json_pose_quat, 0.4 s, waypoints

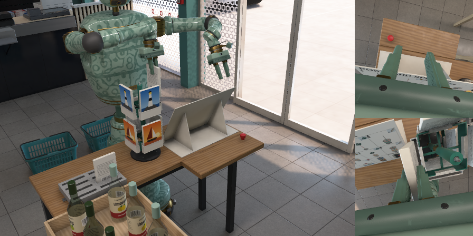R 358 9 1194, 15 -3 -99, 1 -100 3, 12. L 518 320 1140, 47 0 -88, 0 -100 0, 40. Base. Camera 1745 -848 1772, -73 51 -46, 59 81 -3
{"right": {"position": [0.358, 0.009, 1.194], "rotation": [0.014, 0.997, 0.007, 0.077], "gripper": 0.012}, "left": {"position": [0.518, 0.320, 1.140], "rotation": [0.001, -0.971, 0.002, -0.240], "gripper": 0.040}, "base": [0.000, 0.000, 0.000]}

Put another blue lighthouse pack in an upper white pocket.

{"right": {"position": [0.361, 0.001, 1.178], "rotation": [0.013, 0.997, 0.009, 0.077], "gripper": 0.008}, "left": {"position": [0.518, 0.319, 1.141], "rotation": [0.002, -0.971, 0.004, -0.241]}, "base": [0.000, 0.000, 0.001]}
